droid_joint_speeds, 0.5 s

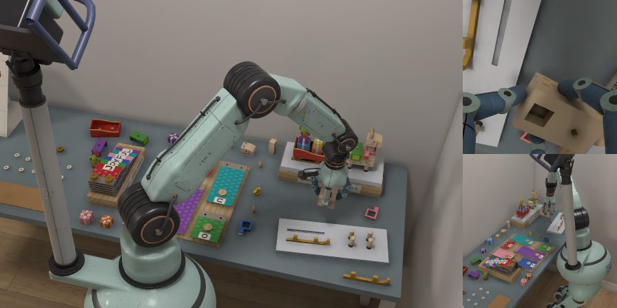R joints 49 38 95 12 43 -52, 342 -398 98, 2 3 -100, 100 -8 2, 43, tips 0 -25 144, 28 13 145, -29 14 145. Torso joints 272. Base. Camera -800 -402 1354, 69 18 -70, 25 -97 -1

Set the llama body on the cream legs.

[0.21, 0.13, -0.26, -0.09, 0.17, -1.69, 0.80, 0.000, -0.005, 0.001, 0.008, 0.007, 0.006, -0.008, 0.007, 0.004, 0.000, 0.000, 0.000, 0.000]
